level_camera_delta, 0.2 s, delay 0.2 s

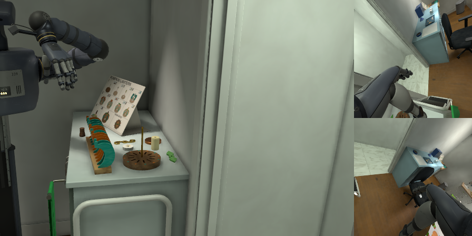R -798 293 898, 0 100 1, 75 1 -66, 96, tips 15 -12 123, 23 106 124, 6 106 125, -10 40 66, -22 39 60. L -399 235 1131, -1 100 1, -75 -1 66, 96, tips 15 12 123, 21 -106 124, 4 -106 125, -13 -107 122, -28 -104 102. Base. Camera 1592, 1 28 96, 100 -5 0

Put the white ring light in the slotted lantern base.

R495497505499500499500t500500500i499500500m499500500r500500500l500500500 L495497505499500499500 B499500529
